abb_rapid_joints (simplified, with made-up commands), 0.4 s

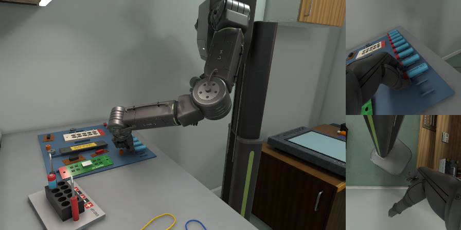R joints -58 10 -3 132 3 -72 -74, 87 -249 864, -5 -60 -80, 10 79 -60, 81, tips 13 -10 103, 18 89 104, 3 90 105, -11 90 102, -24 88 86. L joints 14 42 -35 83 87 -62 -48, 402 203 879, -32 -18 -93, -50 87 0, 9, tips 13 -23 104, 13 -54 106, 5 -36 63, -8 -33 55, -18 -33 50. Torso joints 901. Base. Camera 298 1018 1285, -6 -95 -31, -100 5 3
T_ROB_R: MoveAbsJ [-57.9,10.3,-2.6,131.7,3.0,-71.9,-74.4], v10, fine, tool0;
T_ROB_R: g_MoveTo 80.6;
T_ROB_R: Set_thumb [12.6,-10.4,103.3];
T_ROB_R: Set_index [17.7,89.0,104.3];
T_ROB_R: Set_middle [3.3,89.6,105.3];
T_ROB_R: Set_ring [-10.5,89.9,102.2];
T_ROB_R: Set_little [-23.7,87.9,85.8];
T_ROB_L: MoveAbsJ [14.4,41.9,-35.1,83.0,86.7,-62.4,-48.1], v10, fine, tool0;
T_ROB_L: g_MoveTo 9.3;
T_ROB_L: Set_thumb [12.8,-23.4,104.2];
T_ROB_L: Set_index [13.1,-54.3,105.7];
T_ROB_L: Set_middle [5.0,-36.3,62.6];
T_ROB_L: Set_ring [-8.3,-33.5,55.1];
T_ROB_L: Set_little [-18.0,-32.7,49.7];
Set_torso [900.8];
Set_base [0.0,0.0,0.0];

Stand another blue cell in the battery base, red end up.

T_ROB_R: Set_thumb [12.5,-10.3,103.3];
T_ROB_L: MoveAbsJ [14.3,41.9,-35.1,83.1,86.7,-62.4,-48.0], v10, fine, tool0;
T_ROB_L: g_MoveTo 0.0;
T_ROB_L: Set_thumb [12.7,-29.3,103.4];
T_ROB_L: Set_index [14.0,-45.2,103.9];
T_ROB_L: Set_middle [4.8,-36.6,61.9];
T_ROB_L: Set_ring [-8.3,-33.4,54.6];
T_ROB_L: Set_little [-17.6,-32.8,48.9];
Set_base [0.1,0.0,0.0];
